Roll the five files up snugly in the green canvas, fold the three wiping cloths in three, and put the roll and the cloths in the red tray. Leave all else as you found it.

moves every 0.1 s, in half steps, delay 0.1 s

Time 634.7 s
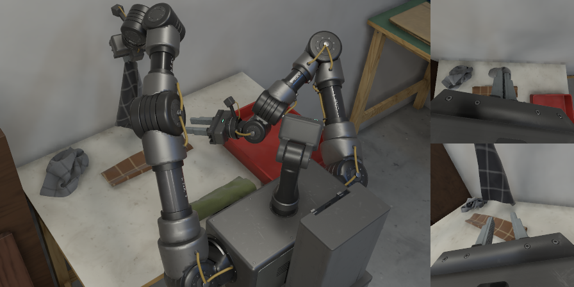C544 R489770553408524530531500595035e586716577 L445716561474582551589499546002e476691471

L500496492511480480500
L500496492511480480500
L500496492509480477500e478496481
L498496489509480477500e482496482
L500496490507480479500e485496482
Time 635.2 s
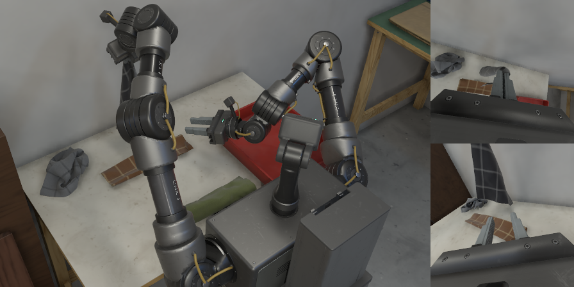C544 R489770553408524530531500595035e586716577 L445715558480581555577478560002e469689466

L500496492507478479500e485496482
L502496492507478479500
L502496492507478479500
L500496492507478479500
L502496492505478479500e491498486
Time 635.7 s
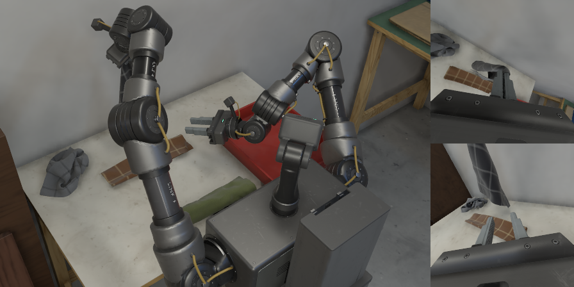C544 R489770553408524530531500595035e586716577 L445714556484581556559462571002e466688462

L502498490505478479500e493496486
L502496490505478479500e492500490
L502496490503480476500e491500494
L502496492503480476500e494498492
L504498493501480476500e494498492
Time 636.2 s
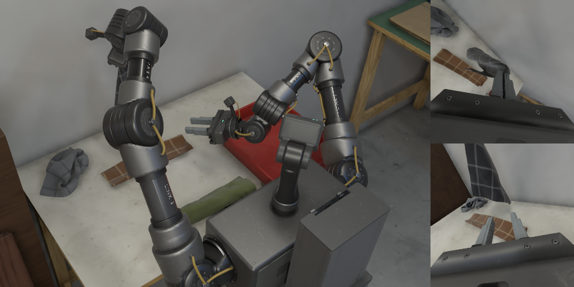C544 R489770553408524530531500595035e586716577 L446713554490581557535449579002e463688460

L504498491501480476500e494500492
L502496490501480476500e492498492
L502496490501480476500
L504496491501482476500
L504498493499482475500
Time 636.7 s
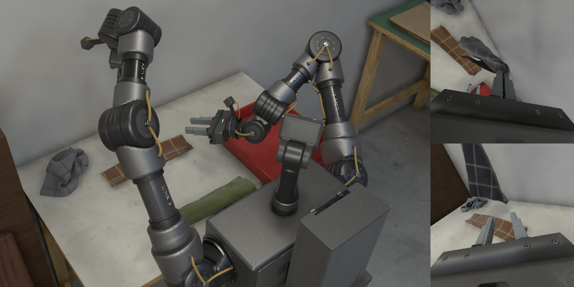C544 R489770553408524530531500595035e586716577 L446712552497582557509443582002e461688458

L504498493499482475500e495500493
L504496493499482477500e494498490
L505496489499482475500e489500493
L504496491499482475500e489502495
L502500492497482475500e490502492
